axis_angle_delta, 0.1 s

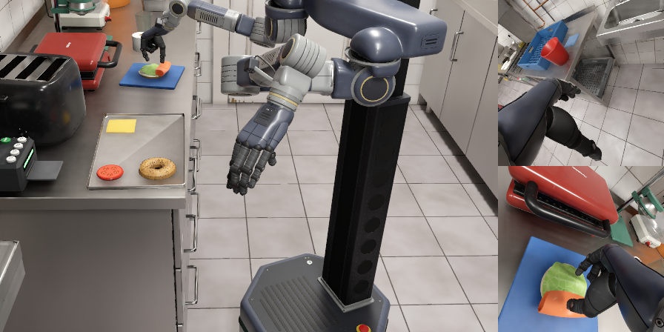R 345 -711 75, 0 0 -100, 67 -74 0, 31, tips 13 10 125, 20 67 126, 5 45 86, -11 40 78, -22 38 70. L 461 388 263, 0 0 -100, -90 -43 0, 96, tips 15 12 123, 21 -106 124, 4 -106 125, -13 -107 122, -28 -104 102. Base. Camera 878 1238 861, -37 -77 -53, -91 41 4

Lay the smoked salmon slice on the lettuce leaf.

right position: 0.0 0.0 0.0; gripper: 4.4; thumb: 0.0 -0.4 0.0; index: 0.0 1.2 0.0; middle: 0.0 0.7 1.0; ring: -0.1 0.5 1.0; little: -0.1 0.4 0.8
left position: 0.0 0.0 0.0
base: 0.0 0.0 0.0
